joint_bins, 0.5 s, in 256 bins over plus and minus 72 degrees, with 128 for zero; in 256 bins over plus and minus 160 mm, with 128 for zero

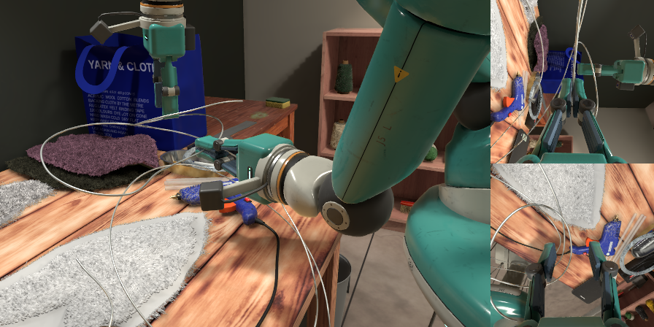R joints -9 40 59 -27 82 -8, 600 -225 288, 7 -11 -99, 33 -93 13, 44. L joints -15 43 129 -34 -68 -100, 528 -81 258, 65 -76 -1, -1 -2 100, 1. Torso joints 523. Camera 504 452 446, -5 -93 -37, -100 6 -2

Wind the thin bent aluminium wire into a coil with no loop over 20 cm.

124 118 134 132 134 180 116 128 128 128 128 128 128 0 128
